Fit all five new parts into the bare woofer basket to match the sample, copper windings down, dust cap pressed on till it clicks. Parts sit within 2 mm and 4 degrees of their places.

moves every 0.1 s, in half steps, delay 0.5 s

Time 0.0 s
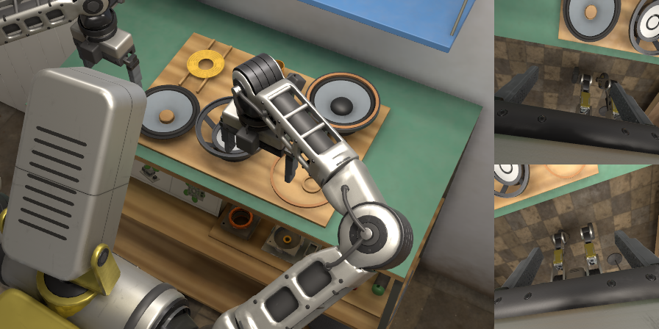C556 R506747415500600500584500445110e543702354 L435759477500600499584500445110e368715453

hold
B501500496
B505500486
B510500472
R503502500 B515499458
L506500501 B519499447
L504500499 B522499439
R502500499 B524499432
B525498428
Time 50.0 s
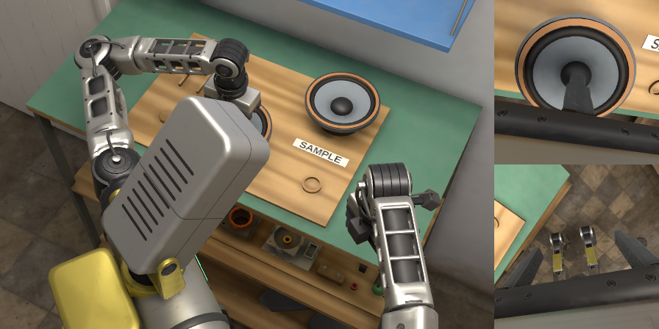C556 R553772383500600500541500409110e551726311 L494801476500600500585500448000e426764494

L487428477500500500540
L481438469500498500540
L480456465500500500540
L483474468500500503535
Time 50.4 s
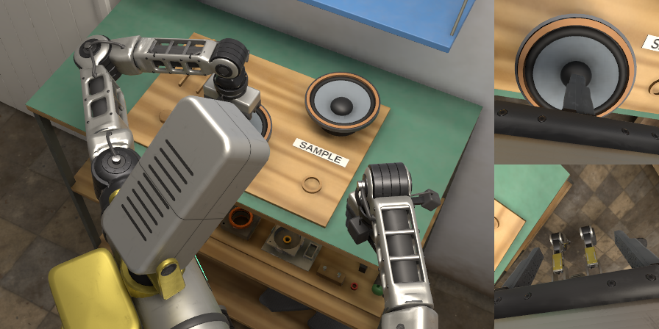C556 R553772383500600500541500409110e551725311 L493799476500600500585500448006e426763494

L489488483
L496496495500500500500
hold
hold
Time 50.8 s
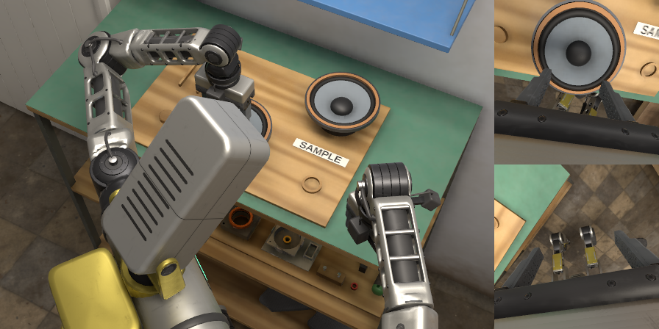C556 R552772383500600500541500409110e551725311 L490785469501600500585500448086e429761494

hold
hold
hold
hold
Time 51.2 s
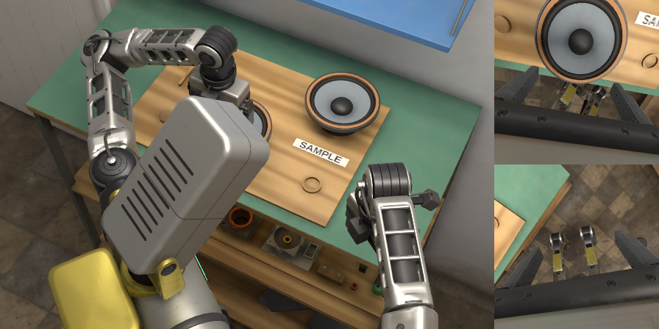C556 R552772383500600500541500409110e551725311 L488783467500600500586500448110e430760494

hold
hold
hold
hold
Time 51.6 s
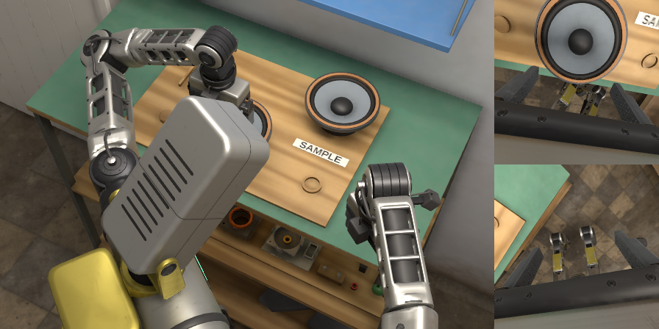C556 R553772383500600500541500409110e551725311 L488783467500600500586500448110e430761494

hold
hold
hold
hold
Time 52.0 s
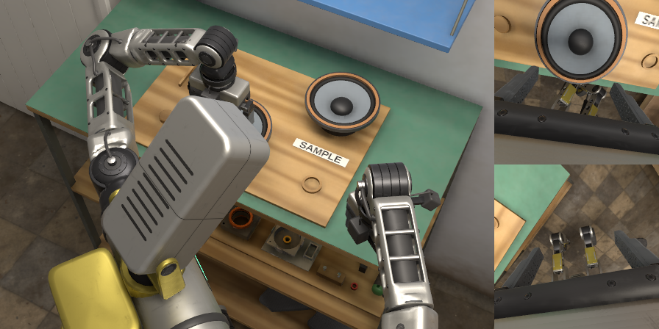C556 R553772383500600500541500409110e551725311 L488783467500600500586500448110e430761494

done
